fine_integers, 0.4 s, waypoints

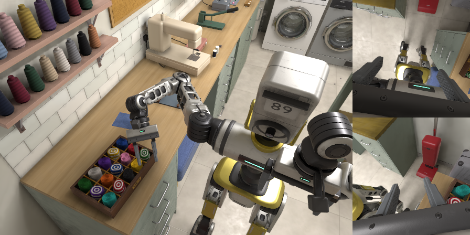R 215 -347 254, 52 52 -68, 70 -71 0, 49. L 267 83 482, 0 0 -100, 0 -100 0, 110. Base. Camera 619 -16 993, -62 -33 -71, -48 88 1
21492,-34730,25415,-24272,-9966,-10666,4935,26707,8314,48225,31409,11,8,11000,0,0,0

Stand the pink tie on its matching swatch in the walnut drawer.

21563,-33776,25479,-24254,-9808,-10686,4935,26695,8310,48263,31409,10,7,11000,37,-1,0
